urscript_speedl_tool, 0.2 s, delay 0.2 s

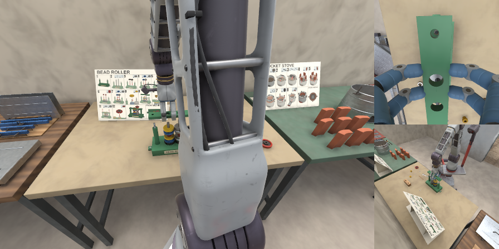R -77 348 519, 0 100 0, -15 0 99, 30, tips 19 -24 129, 18 23 129, -18 23 130, -18 -23 130. Head -56 37. Camera 530, 0 60 80, 100 0 0

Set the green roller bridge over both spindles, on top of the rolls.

speedl(in_tool([-0.001, 0.004, 0.064, 0.01, -0.04, 0.00]), a=5)
rq_move(224)
set_thumb([0.000, 0.000, 0.000])
set_index([0.000, 0.000, 0.000])
set_middle([0.000, 0.000, 0.000])
set_ring([0.000, 0.000, 0.000])
set_head([0.00, 0.00])
